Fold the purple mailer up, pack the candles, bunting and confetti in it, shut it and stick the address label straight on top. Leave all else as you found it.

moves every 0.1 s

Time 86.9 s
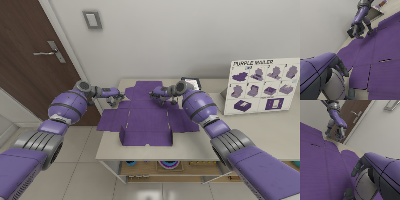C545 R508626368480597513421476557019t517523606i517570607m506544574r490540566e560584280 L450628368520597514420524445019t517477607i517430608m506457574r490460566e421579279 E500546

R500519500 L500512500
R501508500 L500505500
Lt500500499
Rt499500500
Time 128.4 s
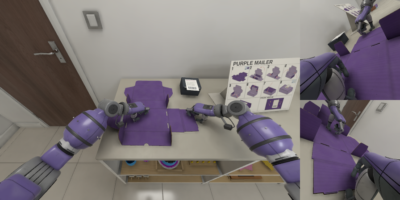C545 R560630341481597514421476557020t516523606i517570607m507544574r490540566e598585250 L488630342519597513419523446018t517476606i517430607m506457574r490460566e419591263 E500546

R496498501
R496495501
R496492500t502502499
R494489501t503502499
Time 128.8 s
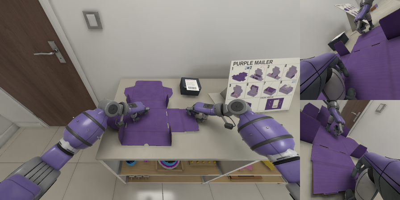C545 R560628341481597514421476557021t515522607i517570607m507544574r490540566e598585250 L488630342519597513419523446018t517477606i517430607m506457574r490460566e419591263 E500546

R492486501
R489484501t504503499
R486483500
R483483500
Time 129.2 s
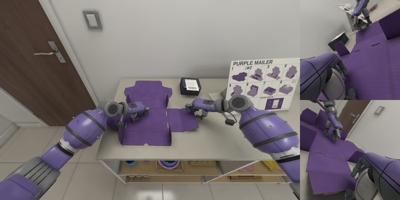C545 R557620341481597514421476557020t515522606i517570607m507544574r490540566e599583251 L488630342519597514419523446018t516477606i517430607m506457574r490460566e419591263 E500546

R483487501
R485493501t505503500
R490498500
R494502500t504503501
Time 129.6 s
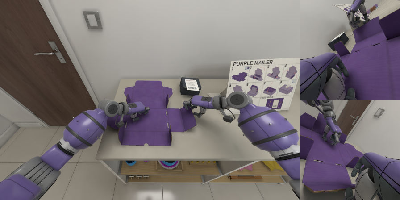C545 R553617341481597514421476557019t517524605i517570607m507544574r490540566e599582252 L488630343519597513419523446018t516477606i517430607m506457574r490460566e419591263 E500546

R501508500
R507513500
R510516499t503502502
R510515499t503501502 Lt502501501
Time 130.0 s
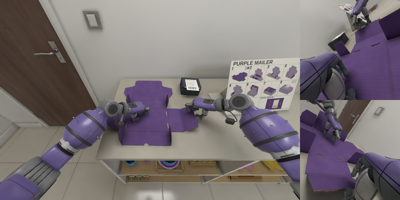C545 R557621341480597514421476557018t518524605i517570607m507544574r490540566e600583251 L488630342519597513419523446018t516477606i517430607m506457574r490460566e419591263 E500546

R510509500t503501502
R512503501t499496501i500503500
R509507501t496493500i499505500
R504513502
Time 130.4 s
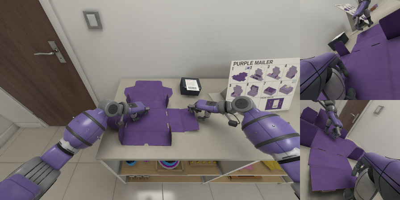C545 R561624341480597514421476557024t517520607i517574607m507544574r490540566e600583250 L488630343519597514419523446018t517477606i517430607m506457574r490460566e419591263 E500546

R501516503
R500515502
R500510501
hold
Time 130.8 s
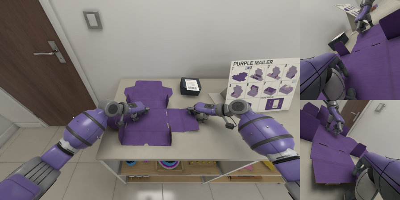C545 R561629341480597514422476557027t516518606i516575607m507544574r490540566e598585251 L488630342519597513419523446018t517477606i517430607m506457574r490460566e419591263 E500546

hold
hold
L501507499
hold
R501500501
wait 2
Lt501501501
hold
R499501501
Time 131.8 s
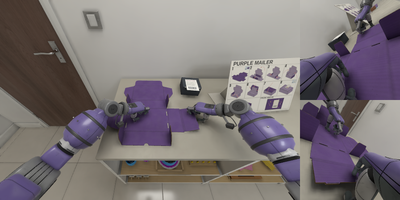C545 R562629341480597514422476557027t516518606i516575607m507544574r490540566e598584251 L488630343519597513419523446018t517477606i517430607m506457574r490460566e419591263 E500546

R494499502
R488498503
R487498502
R486496501
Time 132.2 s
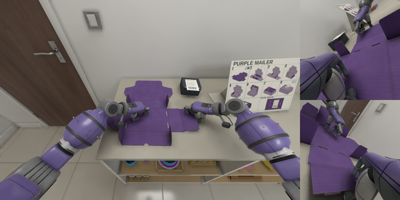C545 R558628342480597514422476557027t516518606i516575607m507544574r490540566e597585251 L488630342519597513419523446018t517477606i517430607m506457574r490460566e419591263 E500546

R484483502
R482468504
R480462503
R478464502
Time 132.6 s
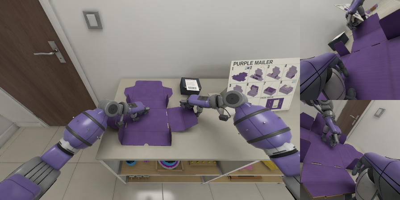C545 R549615343480597514422476557027t516518607i516575607m507544574r490540566e598583254 L488630343519597513419523446018t517477606i517430607m506457574r490460566e419591263 E500546

R474466502t500501500
R469468501
R466474501
R464480501
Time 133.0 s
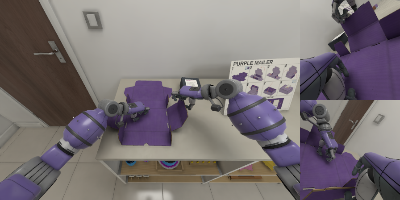C545 R535602343481597514421476557027t516518607i516575607m507544574r490540566e595582260 L488630343519597513419523446018t517477606i517430607m506457574r490460566e419591263 E500546

R464485501t501501499
R466488501
R473488501
R481486501 Lt500501501
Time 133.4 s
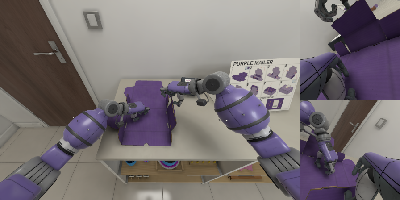C545 R523596343480597514421476557026t516519606i516575607m507544574r490540566e589582267 L488630342519597513419523446018t517477606i517430607m506457574r490460566e419591263 E500546

R488483501
R491480501 L501504499
R489483501 L501487499
R489487501t499496501i499503500 L501468499t501501501
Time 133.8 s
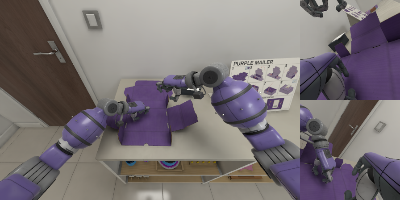C545 R517588343480597514421476557026t517519606i516575607m507544574r490540566e586580271 L488626342519597513419523446019t517478607i517430607m506457574r490460566e419591262 E500546

R509490501498502498500t499491509i499509509 L501455500
R533494500496504495500t499488515i499514517 L500454498500499500500t500502499i500497500
R545496501495505494500t499484516i500515516 L499457490498499502500t499507500i499492501
R547496501495505494500t498482510i500513509 L496461482496500504500t497512508i498486509
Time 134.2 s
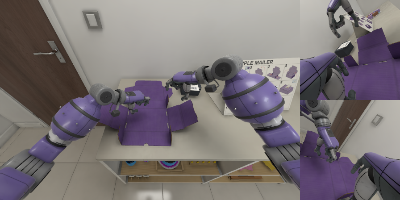C545 R531585343488599509424485563050t515503622i515593624m507544574r490540566e591576271 L488606339517598512419521445026t517482607i516425608m506457574r490460566e415586266 E500546

R545496500495505495500t500483503i500514501 L491466475495500507500t498514514i498483517
R544496500495505495500t501489500i500511499 L489469470495500508500t498517515i499482515
R542496501495505494500t500493499 L489473469494500508500t502518510i500487509
R538496501496505495500t500497499 L490475471494500508500t503518503i501486500
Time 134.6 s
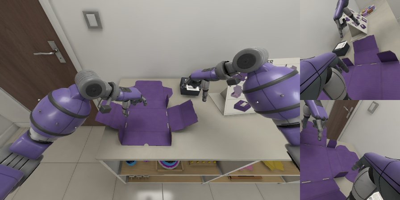C545 R550583343496600503428495569070t515489623i515604624m507544574r490540566e599570268 L483593326506600505418507444058t516503624i515402626m506457574r490460566e410581268 E500546

R531498501497504496500 L492479476495500506500t502512500
R522499500498502497500 L494485482496501505500t499507499
R511499500499501498500 L496492490497501503500
R503500500 Li500499500
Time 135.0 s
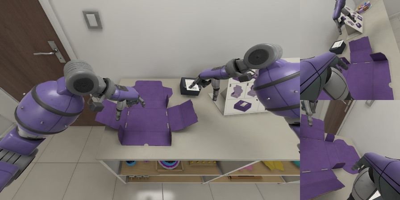C545 R558583343500600500430500571071t515488623i515604624m507544574r490540566e603567267 L480587319500600500417500444071t516512623i515395623m506457574r490460566e407577271 E500546

L500500500t499500500
hold
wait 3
R499500500 L501500499
hold
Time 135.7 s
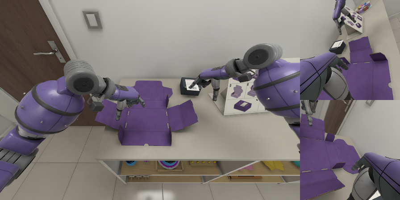C545 R558583343500600500430500571071t515488623i515604624m507544574r490540566e603567267 L481587319500600500417500444071t515512623i515394624m506457574r490460566e407576271 E500546

L500500500
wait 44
Li501500500m500500507r500500502
Li503500500m499492527r499501518
Li505500501m498467546r498485543
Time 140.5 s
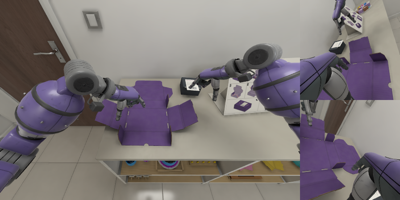C545 R558583343500600500430500571071t515488623i515604624m507544574r490540566e603567267 L481587319500600500417500444071t515512623i516395624m506457583r490461571e407576271 E500546

Lm498444543r497454553
Lm499449524r498439537
Li501500500m500469507r499452514
Lm500485500
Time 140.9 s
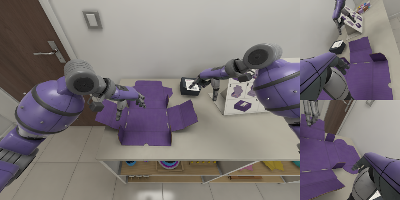C545 R558583343500600500430500571071t515488623i515604624m507544574r490540566e603567267 L481587319500600500417500444096t515512623i521394624m504401626r487406623e407576271 E500546

Lr500487498
hold
hold
hold
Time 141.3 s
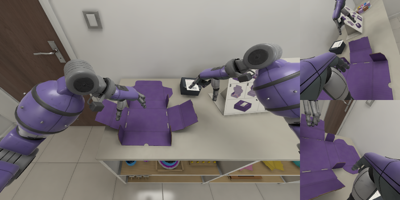C545 R558583343500600500430500571071t515488623i515604624m507544574r490540566e603567267 L481587319500600500417500444096t515512623i521394624m504394626r487393622e407576271 E500546

Ri501502499m500500502
Ri502502499m499501515r500498508
Ri504502500m498515537r499505532
Ri505503499m497547547r497536553
Rm498559535r498565546
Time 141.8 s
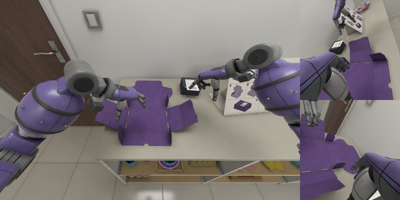C545 R558583343500600500430500571073t515488623i518603625m505549600r488539586e603567267 L481587319500600500417500444096t515512623i521394624m504394626r487393622e407576271 E500546

Rm500541515r499561524
Rm500521501r498531503
Rm500509499r499513498
Rm500507500r500505499
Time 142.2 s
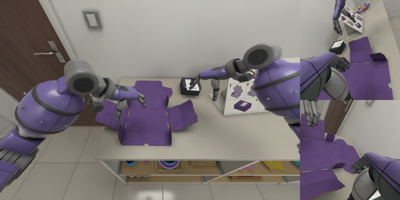C545 R558583343500600500430500571096t515488623i521601626m504602625r488602622e603567267 L481587319500600500417500444096t515512623i521394624m504394626r487393622e407576271 E500546

hold
hold
hold
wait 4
R490505503503494498500t500508502i500501500m500498500r500498500 L514505494506505502500t500498501i500506502m500502500r500502500
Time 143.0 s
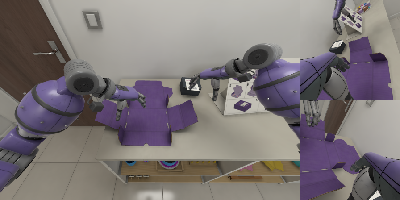C545 R558583343500600500430500571096t515488623i521601626m504606625r488607622e603567267 L481587319500600500417500444096t515512623i521394624m504394626r487393622e407576271 E500546

R479511507507487497500t500513502i500495500m500492500r500492500 L527510489512510503500t500493501i500512501m500507499r500508500
R475514509509484497500t500517501i500491500m500488500r500489500 L533511487514512504500t500489501i500515501m500511499r500512500
R476514509509484496500i500490499m500488500r500489500 L532511487513512504500t500486501i500511500m500511500r500512500
R476514509508484496500t500510500i500491499m500488500r500489500 L532511486513512503500i500510500m500513501r500512500
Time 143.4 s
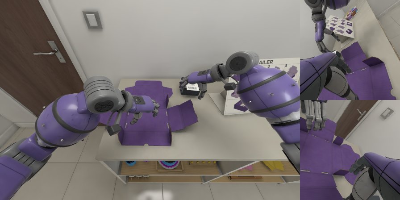C545 R547589347504599514414496552072t515505624i521591625m504594625r488595622e598570270 L495593314496598522408504461078t515501624i521410625m504405625r487406622e413581272 E500546

R476513509508484497500t500511500i500490500m500488500r500489500 L531511487513512503500i500512500m500513500r500512500
R476513509509484497500t500508500i500487500m500488500r500489500 L531512487513512504500i500511500m500512500r500512500
R477513509509485496500t500506500i500488500m500488500r500489500 L531512487513512504500t500499498i500509500m500512500r500512500
R476514508509485496500t500503500i500495500m500495500r500490500 L531512487513512503500t500493499m500505500r500505500
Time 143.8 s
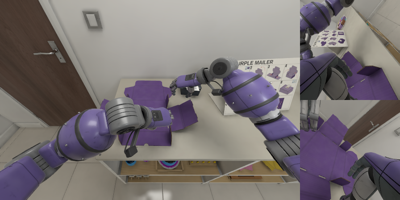C545 R537595352505596528404496529049t515514624i521577625m504579625r488581622e592573273 L509598309496591542402505480058t515495625i521423626m504421626r487421622e421585272 E500546

R476514508509484497500t500503500i500497500m500495500r500495500 L531512487514512503500t500490500m500505500r500505500
R477515509508484497500t500503500r500497500 L530513488513512504500t500489500m500503500
R478518511508485496500t500499500m500499500 L529515491512512504500t500498500i500503500
R484527515506489497500t500506499i500495499m500498499 L522523504509509502500t500490499i500507499m500505499
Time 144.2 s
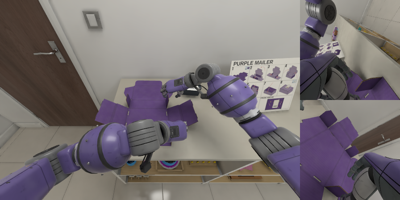C545 R527602357502591540400500506045t515516624i521576625m504576625r488577622e585575277 L522604305500581559400501498045t515486625i521426626m504425625r487424622e429589272 E500546

R491534517503494499500t500502500i500499500m500499500 L512531516505505501500t500497500i501500500m500501500
R496533515t500505500i500498500m500498500 L505529518t500492499i500502499m500502499
R500524511501499500500t500499500i501502500m500500501 L501521516t500501500i500496500m500498500
R501512505 L499511509
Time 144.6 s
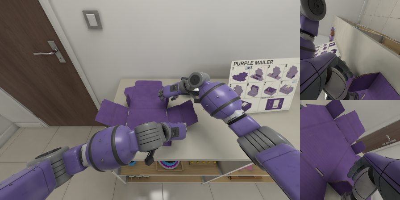C545 R525614363501591542400500502040t515520624i521574625m504575626r488576622e579577279 L524614313501579561400501501038t515480624i521427625m504426625r487424622e430591270 E500546

R500504501m500501500 L499504503
hold
Rt500502500i500498500m500496499r500497500 L500500500501500500500t500497500i500502500m500502500r500503500
Rt500505501i500496501m500495500r500494500 Lt500495500i500504500m500504500r500505500
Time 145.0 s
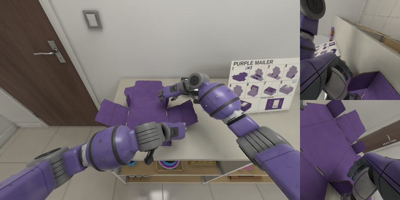C545 R525615363501591542400500502040t515519624i521574625m504574625r488575622e578578279 L524615313501579562400501501040t515481624i521426625m504426625r487425622e429591270 E500546

Rt500504500m500495500 Lr500505500
Rt500504500i500496500m500495500r500494500 Lt500496500i500504500m500504500r500505500
Rt500505500i500494500m500495500r500494500 Lt500496500i500504500m500504500r500505500
Ri500494500m500495500r500494500 Li500504500m500504500r500505500
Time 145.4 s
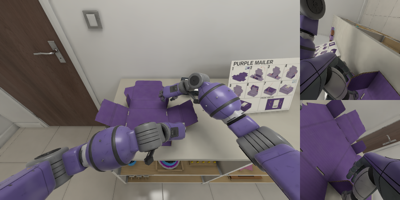C545 R525615363501591542400500502028t516525624i521568626m504567625r488567622e578578279 L524615313501579562400501501029t515475624i521431625m504431625r487432622e429591270 E500546

Rt499504500i500495500m500495500r500494500 Lt500496500i500504500m500504500r500505500
Rt499505500i500494500m500495500r500494500 Lt500496500i500504500m500504500r500505500
Rt500505500i500494500m500495500r500494500 Li500504500m500504500r500505500
Rt500505500i500494500m500495500r500494500 Lt500496500i500504500m500504500r500505500
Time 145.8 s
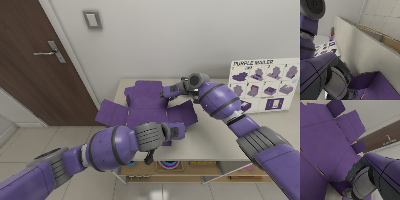C545 R525615363501591542400500502016t515530625i521561626m504561625r488560622e578578279 L524615313501579562400501501020t515471624i521436625m504436625r487438622e429591270 E500546

Rt500505500i500494500m500495500r500494499 Lt500496500i500504500m500504500r500505500
Rt500505500i500494500m500495500r500494499 Li500504500m500504500r500505500
Rt500505500i500494500m500495500r500494500 Lt499496500i500504500m500504500r500505500
Rt500505500i500493500m500495500 Lt499496500i500504500m500504500r500505500
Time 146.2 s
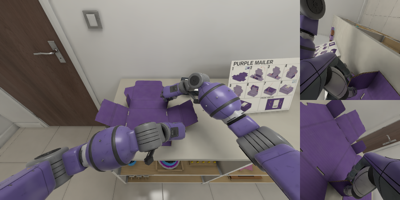C545 R525615363501591542400500502004t515536625i521554626m504555625r488553622e578578279 L524615313501579562400501501011t515467624i521441625m504441625r487444622e429591270 E500546

Rt500505500m500495500 Lt500496500i500504500m500504500r500505500
Rm500496500 Lt500496500i500504500m500504500r500504500
Rt501511496i499493497m500498498r500495499 Lt500496500i500505500m500504500r500503500
Rt502521491i498488495m500496497 Lt500496500i500505500m500505500
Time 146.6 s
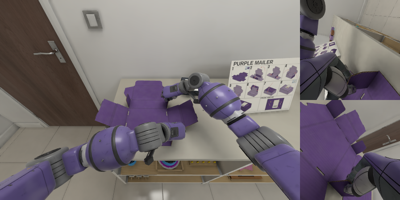C545 R525615363501591542400500502000t515537625i521551626m504552625r488551622e578578279 L524615313501579562400501501002t515462624i521445625m504445625r487449622e429591270 E500546

Rt503529486i498484492m500494496r500496498 Lt500495500i500505500m500505500
Rr501495498 Lt500495499i500502499m500501500r500502500
Ri499483492m501493497 Lt502484494i500507497m500502498
Rr501495498 Lt503474488i499512494m501505496
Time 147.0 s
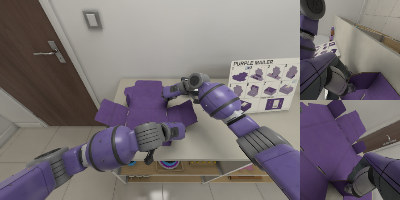C545 R525615363501591542400500502000t514539624i519551625m504551624r487550622e578578279 L524615313501579562400501501000t515461625i521447625m504446626r487450622e429591270 E500546

Rm501494497 Lt504473487i499515493m501508495
Lt503474488i498517493m501511495r500501500
Lt503475488i498517492r500502500
hold
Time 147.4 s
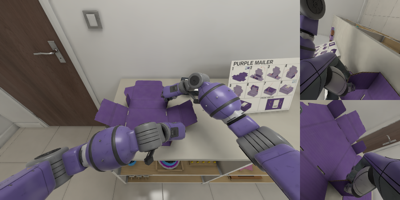C545 R525615363501591542400500502000t515539624i522551626m504551624r487550622e578578279 L524615313501579562400501501000t515459624i521447625m504446625r487452622e429591270 E500546

hold
R500500495498500500500 L500500505
R500500491496500500500 L500500510501500500500
R500500489495501500500 L500501513
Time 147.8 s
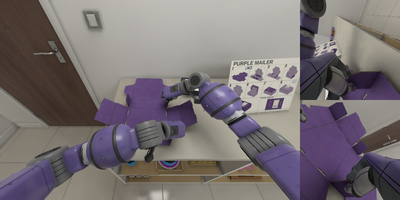C545 R525614361501592540400500502000t515538624i522551625m504551624r487550622e579578279 L525614315502578562400501501000t515459624i523448625m504446626r487453622e429590271 E500546

R499500487495500500500 L499501515
R499502487495500500500 L499502516502499500500
R500503487494500500500 L499504516
R500504486494500500500t506529487m500496499r501495498 L498505516502500500500
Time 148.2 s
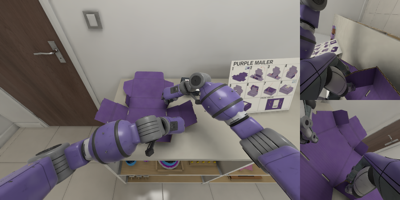C545 R525614357500594535400500502000t512538624i522550625m504551624r487550622e580578278 L525614320502578563400502501000t515459624i524448625m504445626r487453622e430589272 E500546

R500505486494500500500 L498506516502500500500t504475488i496515493m501512493
R500507487493500500500 L498507515503499501500
R500508487493500500500 L499508515
R500510487494500500500t510529487r501494497 L499509514502500501500
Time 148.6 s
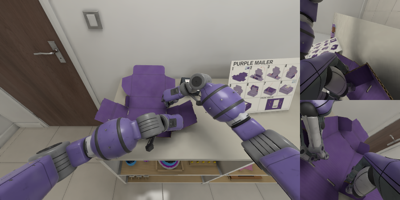C545 R525615353500596529400499502000t511538624i522550625m504551625r487550622e581578277 L525616325502576565400501501000t515459624i523448625m506445626r487453622e430589273 E500546

R500511488494500500500 L499510513502500500500
R500512489493500499500 L499511512502500500500
R500513490493500499500 L499511511502500501500t505481492i497512495m499509495
R501511493 L499508507t502493498i499504499m499503499
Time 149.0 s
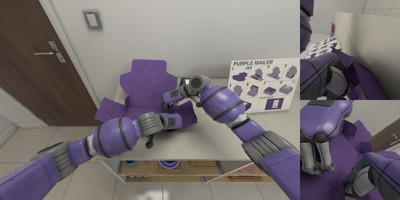C545 R525617349500597523400500502000t512538624i522550625m504551625r487550622e582579276 L525619329502575566400501501000t514459624i522448625m506445626r487453622e431588274 E500546

Lt500501500i501500500m500499500r500499500
Rt510529487 Lt500501500i501499500m501498500r500498500
R501507498 Lt501502500i501498500m501498500r500497500
Lt501502500i500497500m501497500r500496500
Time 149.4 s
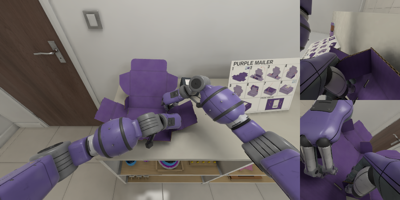C545 R525617348500597523400500502000t513538624i522550625m504551625r487550622e582579276 L525620329501574567400501501001t514461624i523446625m506443626r487450622e431589273 E500546

Lt501509500i499491500m499492500r500490500
Li499491500r500484501
Rt510530486 Lt500507500i498492500m498494499r500488500
Lr500493500
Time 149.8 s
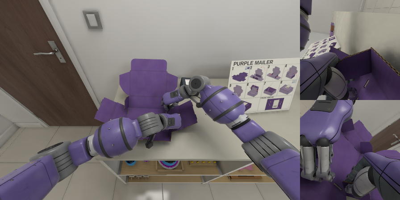C545 R525617348500597523400500501000t513538624i522550625m504551625r487550622e582579276 L525620329501574567400501501018t515469624i522437625m505436625r487436622e431589273 E500546

hold
Lm499500500
L500497500t500503500i500497500m499498500r500497500
Rt511530486r502494497 L500480497t500509500i500492500m500492500r500492500
L500461493t500510500i500490500m500491500r500490500
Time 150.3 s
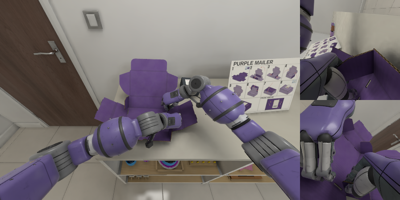C545 R525617348500597523400500501000t513538624i522550625m504551625r487550622e582579276 L525616329501574567400501501025t515473624i521433625m504433625r487433622e431588274 E500546

L500454491
L498454490499500500500t500501500i500499500m500499500r500499500
R501510495499501500500 L485463489495500500500t500504500i500497500m500496500r500497500
R501513492501501500500t511530486r501495498 L471476489490499500500
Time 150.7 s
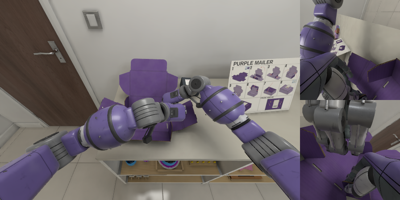C545 R524618348500597523400500502000t514538624i522550625m504551625r488551621e582579275 L522597324502576565400501501038t515480624i521427625m504427625r487426622e429582279 E500546

R501516490503500500500 L460487489486499500500
R502516491503500500500 L454493490484500501500
R502516492503501499500 L452497490483500501500
R502515493503501499500 L453498490483500500500
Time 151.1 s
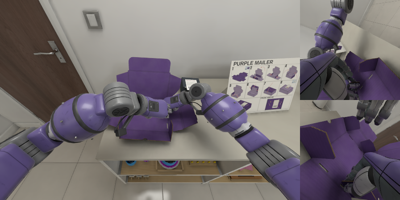C545 R525622345500596529400500502000t516538624i522550625m504551625r488551621e584582270 L503594318501589547400501501045t515483624i521424625m504423625r487423622e413575277 E500546

R502516493503500500500 L452498489483500500500
R501515493503500500500 L452499490485500501500
R501511495502501500500 L453505495490500501500
L452511499494499500500
